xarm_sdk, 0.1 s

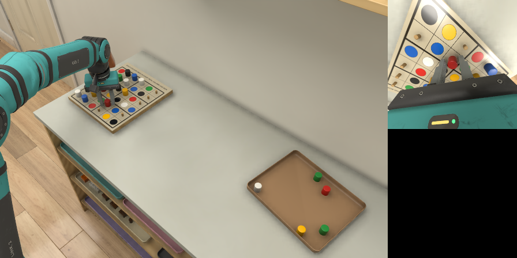R 499 585 40, 0 0 -100, -96 29 0, 30. Camera 364 -394 886, 31 61 -73, 89 -45 0
arm.set_servo_cartesian([498.9, 584.9, 39.5, 180.0, 0.1, -106.9])
arm.set_gripper_position(231)

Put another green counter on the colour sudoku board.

arm.set_servo_cartesian([499.5, 584.1, 50.4, 179.9, 0.1, -106.9])
arm.set_gripper_position(277)
